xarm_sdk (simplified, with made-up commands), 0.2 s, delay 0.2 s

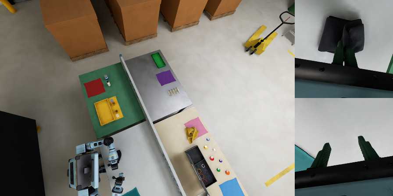R 471 -204 132, 0 1 -100, 27 96 1, 65. L 422 27 66, -3 40 -92, 22 90 38, 5. Base. Camera 789 85 1970, 13 35 -93, 97 -25 5
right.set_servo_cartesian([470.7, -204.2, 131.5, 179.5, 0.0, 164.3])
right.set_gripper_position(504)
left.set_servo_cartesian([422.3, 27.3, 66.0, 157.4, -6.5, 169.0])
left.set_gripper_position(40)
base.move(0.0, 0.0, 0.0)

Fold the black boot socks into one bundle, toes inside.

right.set_servo_cartesian([470.4, -204.0, 131.7, 179.5, 0.0, 164.3])
left.set_servo_cartesian([423.1, 21.1, 46.9, 156.0, -7.7, 166.7])
left.set_gripper_position(192)
base.move(0.0, -0.1, 0.0)
